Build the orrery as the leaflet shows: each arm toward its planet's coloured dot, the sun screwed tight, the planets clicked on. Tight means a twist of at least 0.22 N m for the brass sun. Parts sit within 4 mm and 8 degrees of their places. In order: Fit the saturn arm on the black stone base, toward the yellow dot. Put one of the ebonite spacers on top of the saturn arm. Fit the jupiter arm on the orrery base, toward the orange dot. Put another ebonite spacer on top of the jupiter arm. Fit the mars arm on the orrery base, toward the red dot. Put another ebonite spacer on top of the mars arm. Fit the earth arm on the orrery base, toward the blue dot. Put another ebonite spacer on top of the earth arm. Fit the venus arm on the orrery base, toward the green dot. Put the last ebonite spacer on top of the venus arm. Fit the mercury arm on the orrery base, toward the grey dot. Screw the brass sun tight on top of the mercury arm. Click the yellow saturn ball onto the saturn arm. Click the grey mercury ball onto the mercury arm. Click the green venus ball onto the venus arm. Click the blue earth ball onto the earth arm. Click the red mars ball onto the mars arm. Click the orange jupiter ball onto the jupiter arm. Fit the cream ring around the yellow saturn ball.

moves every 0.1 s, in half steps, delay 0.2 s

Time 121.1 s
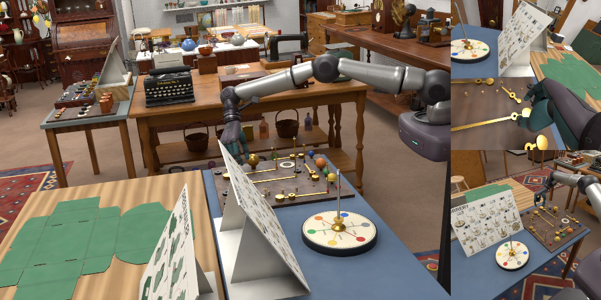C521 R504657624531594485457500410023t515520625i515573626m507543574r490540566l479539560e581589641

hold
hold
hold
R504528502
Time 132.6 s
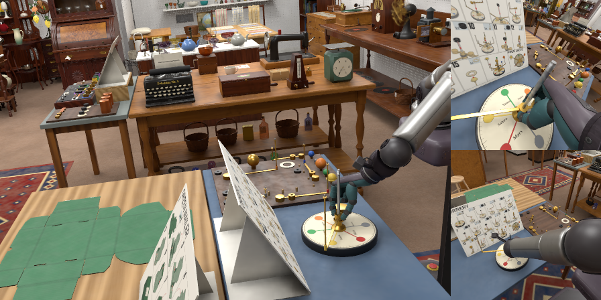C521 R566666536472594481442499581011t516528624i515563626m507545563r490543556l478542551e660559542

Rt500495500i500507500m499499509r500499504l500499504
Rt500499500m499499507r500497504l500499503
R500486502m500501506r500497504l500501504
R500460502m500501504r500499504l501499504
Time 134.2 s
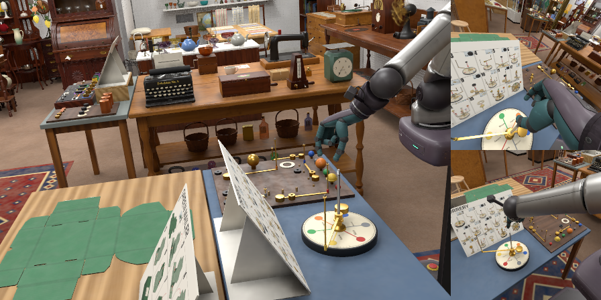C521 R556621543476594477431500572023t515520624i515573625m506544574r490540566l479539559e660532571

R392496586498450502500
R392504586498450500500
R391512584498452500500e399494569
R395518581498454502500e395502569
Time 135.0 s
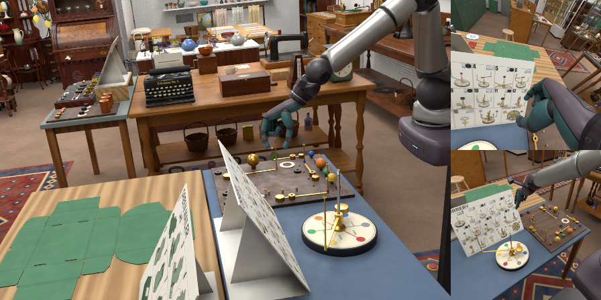C521 R524623567491594468404501528023t515520624i515573625m506544574r490540566l479539559e630530592

R397558579498454502500e372558623
R395566579496454500500e373576629
R397572579496454500500
R401578577496456500500
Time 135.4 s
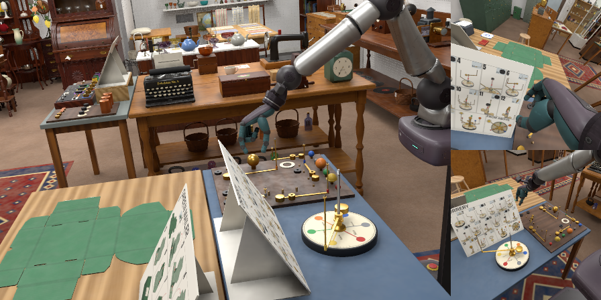C521 R508631579499595468400501504023t515520624i515573625m506544574r490540566l479539559e611537608

R409586570496458500500
R420592562496464500500
R435598551496470500500
R453602539496478502500
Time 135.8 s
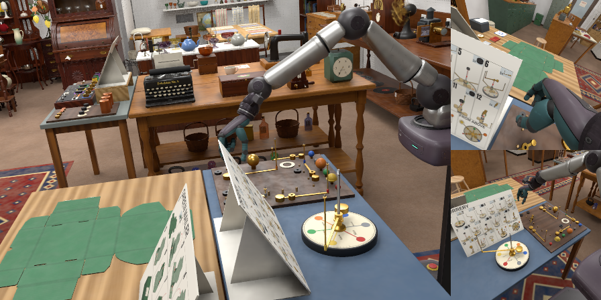C521 R493643590507594467402501481023t515520624i515573625m506544574r490540566l479539559e594554624

R470602526498486502500
R485600515
R494592506
R498580502
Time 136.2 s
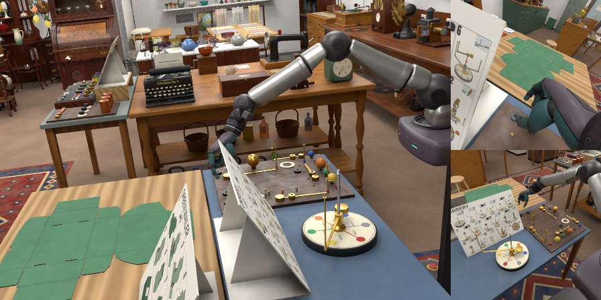C521 R486658595511594467404501471023t515520624i515573625m506544574r490540566l479539559e585570630

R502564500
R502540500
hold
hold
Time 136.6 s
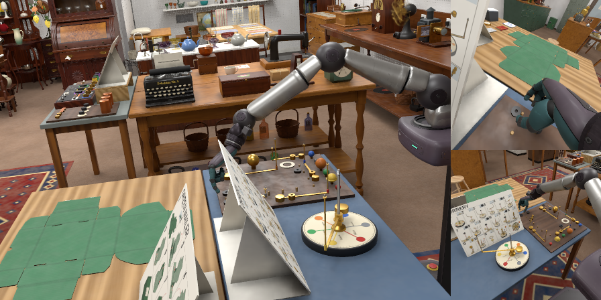C521 R486669595510594467404500471023t515520624i515573625m506544574r490540566l479539559e582577632

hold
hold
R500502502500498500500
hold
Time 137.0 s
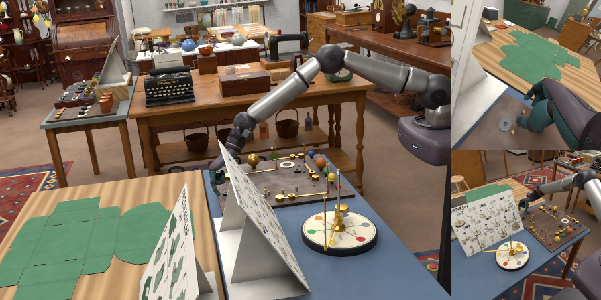C521 R486670595510594467404500471023t515520624i515573625m506544574r490540566l479539559e582578632

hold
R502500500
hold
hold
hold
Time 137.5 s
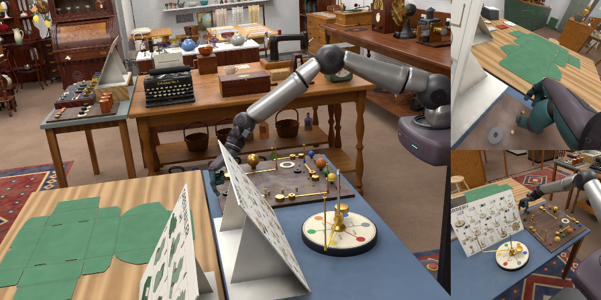C521 R486670595511594467404500470023t515520624i515573625m506544574r490540566l479539559e582578632

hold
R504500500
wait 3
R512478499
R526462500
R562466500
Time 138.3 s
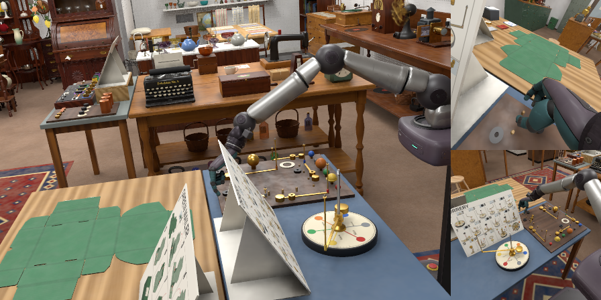C521 R486670595511594467405501470023t515520624i515573625m506544574r490540566l479539559e582577632

R594490500
R596518497
R576532497
R544530499
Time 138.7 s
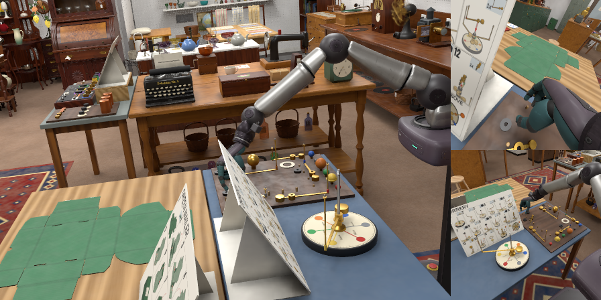C521 R497667595510594467404500471023t515520624i515573625m506544574r490540566l479539559e588568637

R522518498
hold
hold
hold
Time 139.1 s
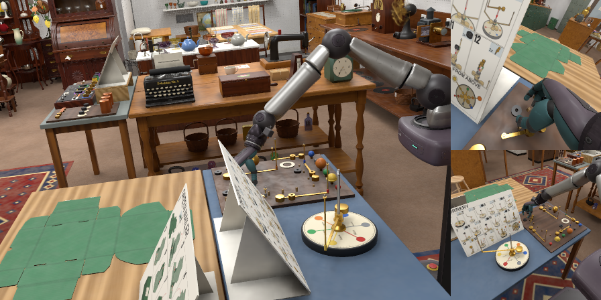C521 R503670595510594467404500470023t515520624i515573625m506544574r490540566l479539559e589567640

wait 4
R504518496
R505532490
R507542485498500500500
R505542486
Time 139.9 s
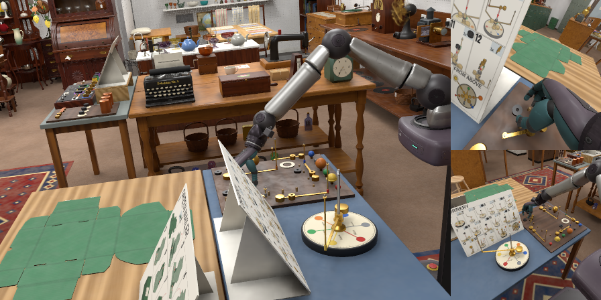C521 R503672594511594467405500470023t515520624i515573625m506544574r490540566l479539559e588568640

R503530492
R504518496
R502506498500500502500
hold
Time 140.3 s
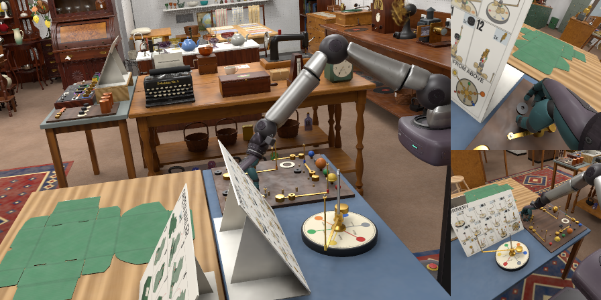C521 R503677592511594467405500470023t515520624i515573625m506544574r490540566l479539559e587572641

hold
hold
Rt500505500i500496500
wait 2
Rt499504500i499496500
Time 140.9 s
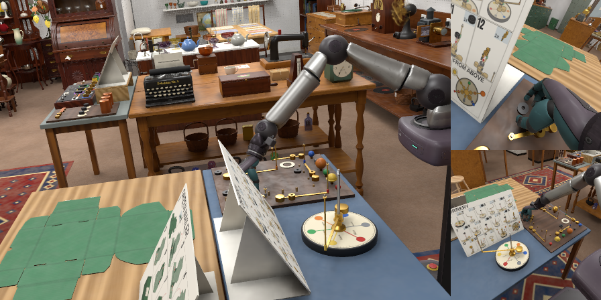C521 R503677592510594467405500470020t516522624i516572625m506544574r490540566l479539559e587572641

Rt499504500i499496500
Rt500504500i500496500
Rt499505500i500495500
Rt500502500i500497500
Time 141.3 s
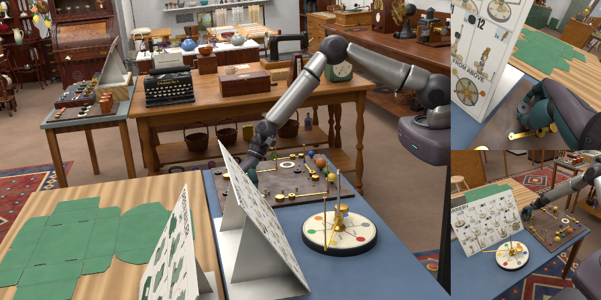C521 R503677592510594467405500470014t515527625i515567625m506544574r490540566l479539559e587572641

Rt500504499i501496499m500500499r500500499
Rt500507498i501493498m500500497r500500497l500500498
R502498502l501500497
R502474502t500509498i500493498m500500497r500500497
R502442500t500506499i500495499m500500497r500500497l501501497
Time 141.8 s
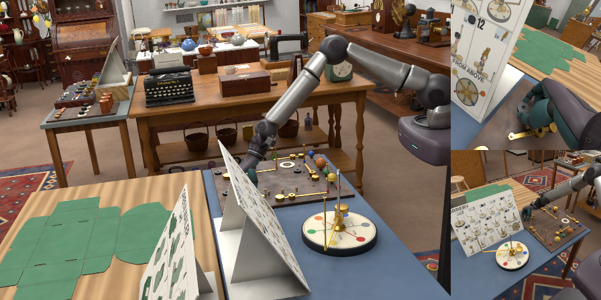C521 R503677592510594467405500470011t515528625i515565625m506544572r490540564l479539558e587572641

R504404496t500505499m500500497
R507376489500496500500i501496499m500500497r500501498
R516364475500492500500l500501499e547408455
R525362460500486500500t501505499
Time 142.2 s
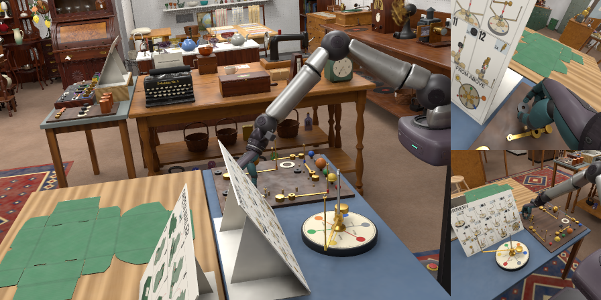C521 R503668592510594467404499470011t515529625i515566625m506544569r490540561l479540555e591564638

R536370439500478500500
R547382423500472498500
R556396410500468498500
R563408401500466498500
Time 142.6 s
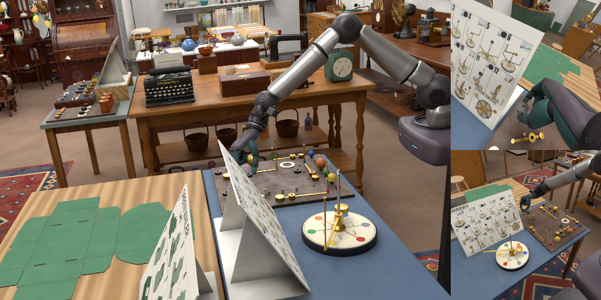C521 R507647585512594467407499463011t515528625i515566625m506544567r490541560l479541554e598551632

R573418399500464500500
R583426398500462500500
R593436399500460500500
R602446403500460500500
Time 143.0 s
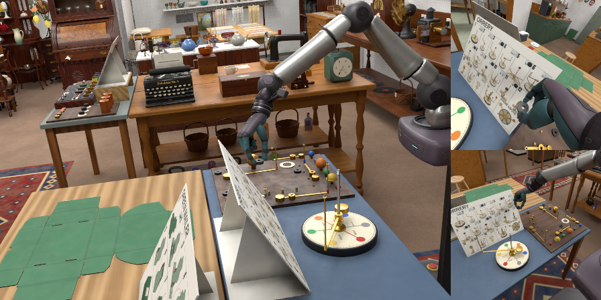C521 R517632570518594471415500447011t515528625i515566625m506544567r490541560l479541554e605543626

R610458404500460500500
R616468410500462500500
R622480415500462500500
R629488419500462498500
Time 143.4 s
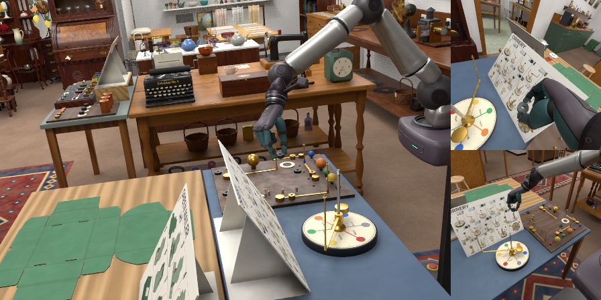C521 R533624555524594475429500430011t515528625i515566625m506544567r490541560l479541554e611538623

R631496423500464498500
R625500429500466498500
R602508443500472500500
R575514461500480500500
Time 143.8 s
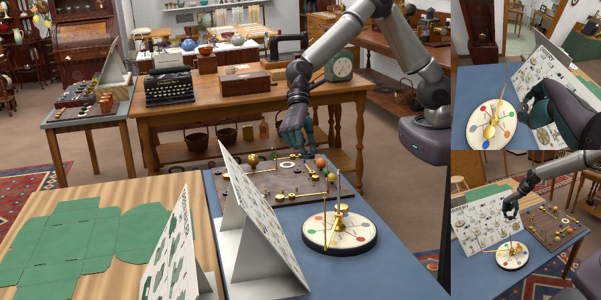C521 R553622542529594481444500417011t515528625i515566625m506544567r490541560l479541554e616534621

R543514479
R522510493
hold
hold
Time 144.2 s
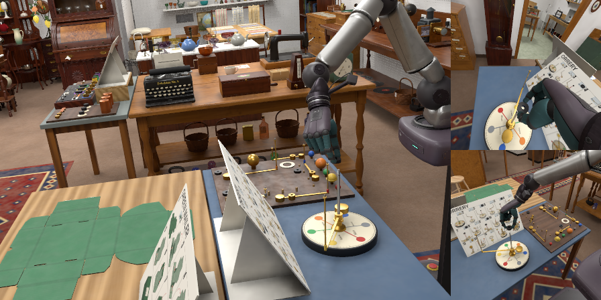C521 R564623536530594484453501412011t515528625i515566625m506544567r490541560l479541554e617533620

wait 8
R502500504
hold
hold
hold
R502514502498500498500
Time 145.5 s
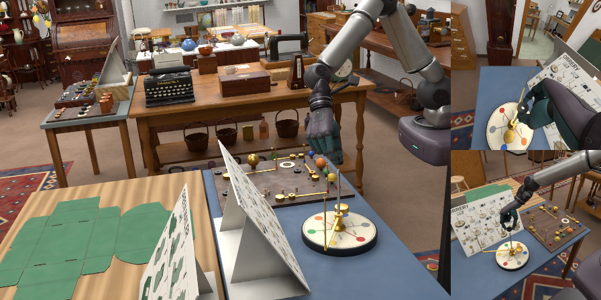C521 R565624536531594484453500412011t515528625i515566625m506544567r490541560l479541554e617533620

R502524504498500496500
R502530504
R502528504
R502526502498500498500
R502528502
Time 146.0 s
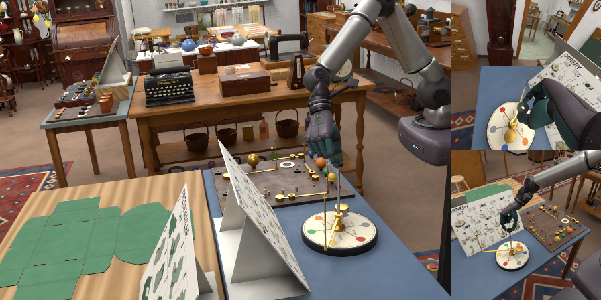C521 R565627536532593484453501412011t515528625i515566625m506544567r490541560l479541554e615535620

R502550502
R502574502
R502604502
R502622502
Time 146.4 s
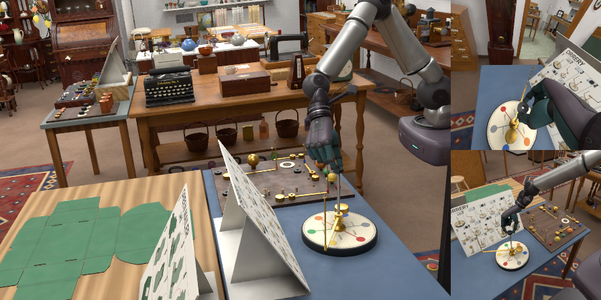C521 R565632536533593483453500412011t515528625i515566625m506544567r490541560l479541554e611538621

R502630502
R502624502
R502602502500500502500
R502574502
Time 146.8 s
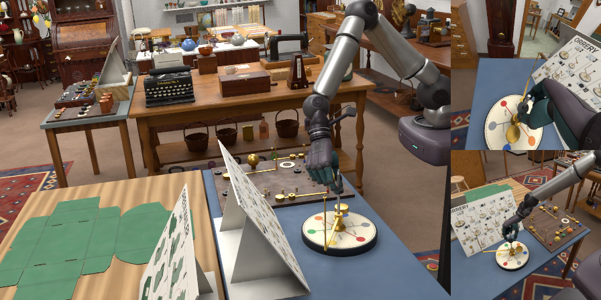C521 R565651536533593483453500412011t516528625i515566625m506544567r490541560l479541554e599548622

R502544502
R502522502
hold
hold
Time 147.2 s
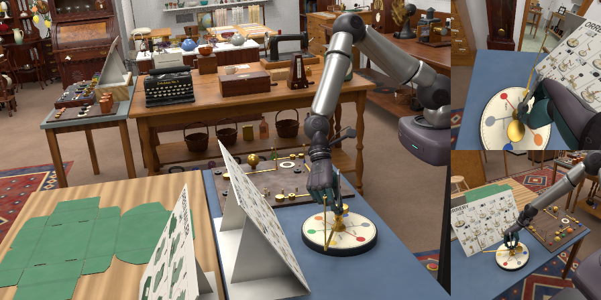C521 R565662536533593483453500411012t516528625i515566625m506544567r490541560l479541554e593555623

hold
Rt501503500i500498500
Rt500499500i500499500
Rt500498500i500502500
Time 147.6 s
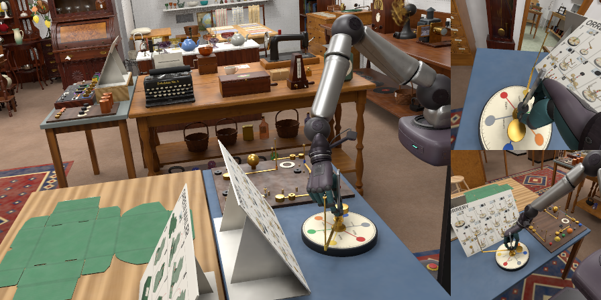C521 R565663536533593483453500412011t516528625i515566625m506544567r490541560l479541554e593555623

Rt500496500i500504500
Rt500492500i500507500m500500502r500500501l500499501
Rt500494500i500505500r500499503
Rt499496500m500500502r500498503l500500502
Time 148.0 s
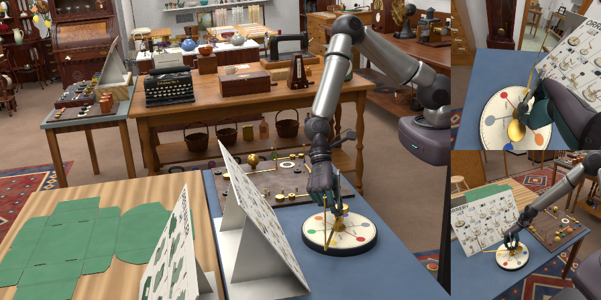C521 R565663536533593483453500412016t516526625i515569625m506544567r490541560l479541554e593555623

Rm500500505r500499503l500500502
hold
Rr500500502l500500502
R502486502t499500499r500500502e511484491
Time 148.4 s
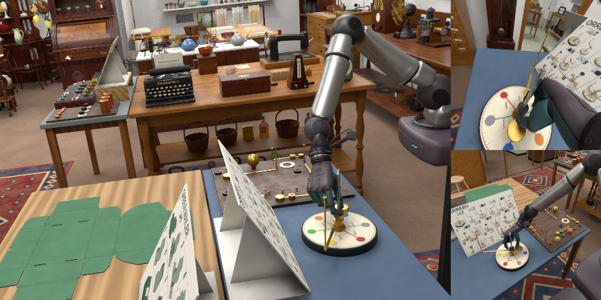C521 R565663536533593483453500412023t515521625i515573625m506544572r490540564l478540556e593555623

R502460502l500500502
R502424502r500501501
R502390502l501499501
R502368502
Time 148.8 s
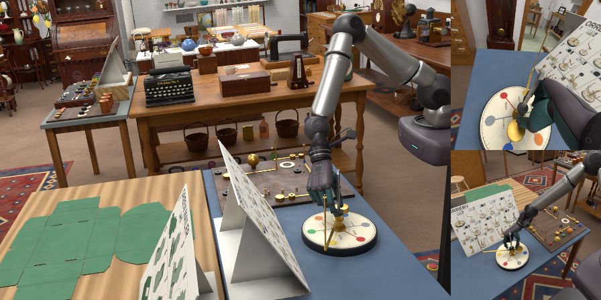C521 R565659536532593483453500412023t515521624i515573625m506544574r490540566l478540559e596551622

R502356502
R499356492502500502500
R494362474502500504500
R484388443507500512500
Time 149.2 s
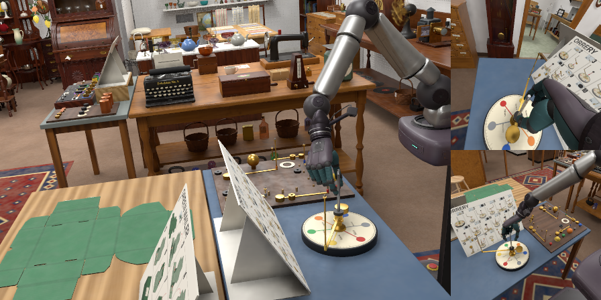C521 R565639536532593483453500412023t515521624i515573625m506544574r490540566l479539559e609539621

R474430408509500517500
R464468380512500523500
R459494365514500527500
R456506359514500529500
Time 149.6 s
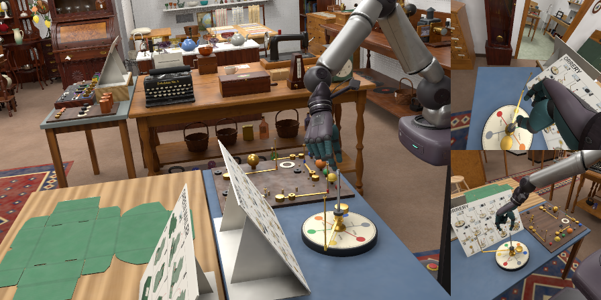C521 R561623527526595486453500412023t515521624i515573625m506544574r490540566l479539559e615535611

R456510357514500531500
R458514363514500531500
R463520372512500529500
R471530400510500523500
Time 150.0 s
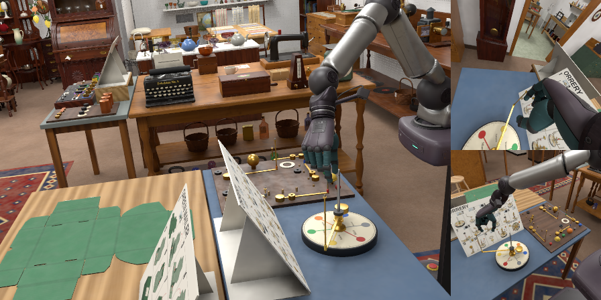C521 R554624505512599494453501412023t515521624i515573625m506544574r490540566l479539559e611540593

R484538437
R492536472
R498526494
hold
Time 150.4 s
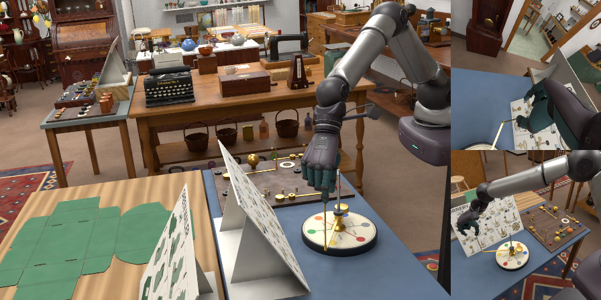C521 R549628490501600500454500411023t515521624i515573625m506544574r490540566l479539559e610546580

hold
R502502502
hold
hold
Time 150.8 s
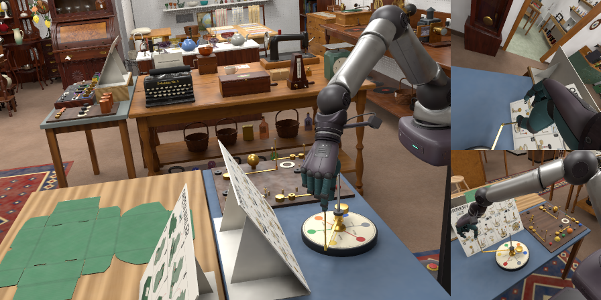C521 R549630490500600499453500412023t515521624i515573625m506544574r490540566l479539559e610546580

R498500502
R494500502
R492500505
R494502504
R496500504
hold
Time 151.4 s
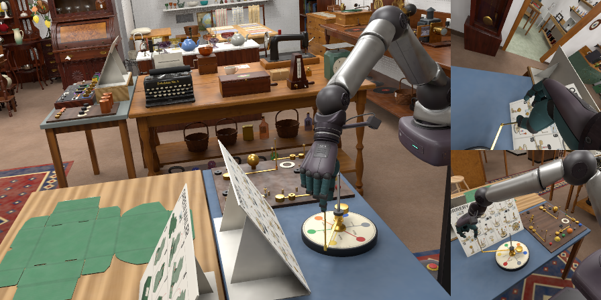C521 R547630490500600499453500412023t515521624i515573625m506544574r490540566l479539559e609547580

hold
hold
R502480502
R500460506500502500500
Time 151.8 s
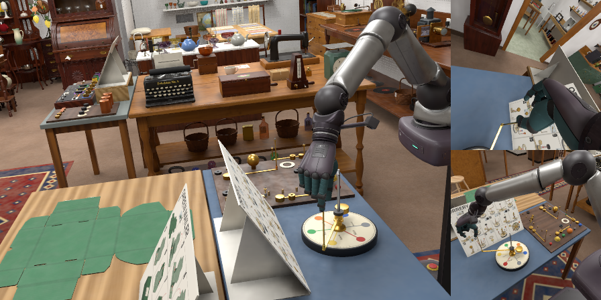C521 R547630490500600499453500412023t515521624i515573625m506544574r490540566l479539559e609547580

R492442523500510500500
R483440543498520498500
R471454570498532496500
R460470589496542496500
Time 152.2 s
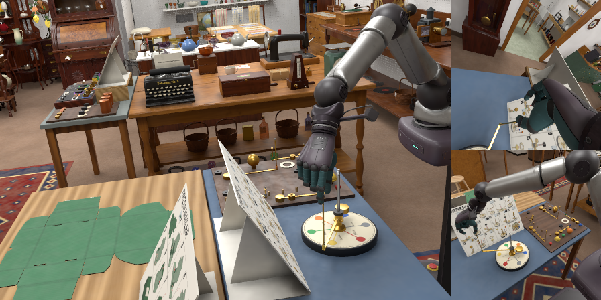C521 R546624492501600499450500413023t515521624i515573625m506544574r490540566l479539559e612544582

R455484601496548494500
R451490606496552494500
R451492608496552494500
R451492608496552496500
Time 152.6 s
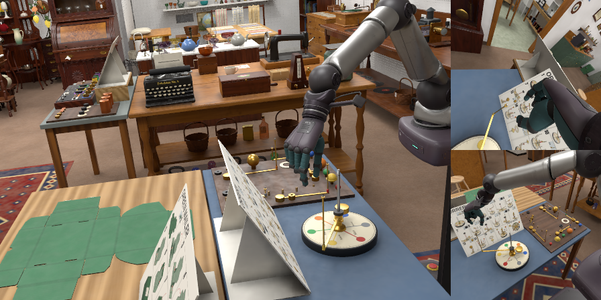C521 R539620506503600497431500428023t515521624i515573625m506544574r490540566l479539559e616539586

R453492607496552496500
R453490607494552496500
R453490607494552496500
R453490607494552498500
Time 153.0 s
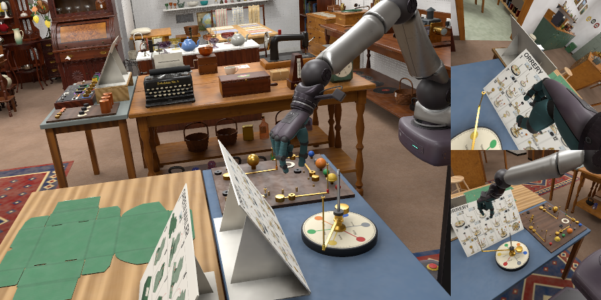C521 R531618522504600493413500450023t515521624i515573625m506544574r490540566l479539559e620535589

R453494609494552498500
R455496609494552498500
R457500609494552498500
R457504609494552498500
